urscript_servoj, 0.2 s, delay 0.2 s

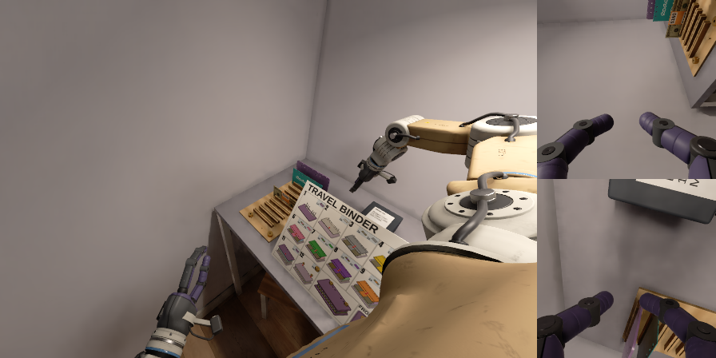R joints 55 90 -74 74 -50 0 -26, 320 -712 142, 31 -18 -93, -16 96 -24, 24, tips 0 -21 146, 0 20 147. L joints 33 15 -97 102 43 -17 26, 369 -106 229, 66 -75 0, 0 0 -100, 24, tips 0 20 146, 0 -20 146. Torso joints 697. Base. Head -40 39. Camera 82 -60 668, 59 -50 -63, -65 -76 0
servoj([0.9570, 1.5696, -1.2958, 1.2866, -0.8807, -0.0042, -0.4532]) # right
rq_move(206) # right
set_thumb([0.000, -0.021, 0.146]) # right
set_index([0.000, 0.020, 0.147]) # right
servoj([0.5695, 0.2548, -1.6926, 1.7769, 0.7520, -0.3031, 0.4570]) # left
rq_move(207) # left
set_thumb([0.000, 0.020, 0.146]) # left
set_index([0.000, -0.020, 0.146]) # left
set_torso([0.697])
set_base([0.000, 0.000, 0.0000])
set_head([-0.7013, 0.6811])

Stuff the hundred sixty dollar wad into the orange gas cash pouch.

servoj([0.9561, 1.5724, -1.2965, 1.2910, -0.8787, -0.0044, -0.4512]) # right
set_thumb([0.000, -0.020, 0.146]) # right
servoj([0.5683, 0.2557, -1.6933, 1.7786, 0.7538, -0.3029, 0.4549]) # left
set_thumb([0.000, 0.021, 0.146]) # left
set_base([0.036, -0.009, 0.0000])
set_head([-0.6991, 0.6810])
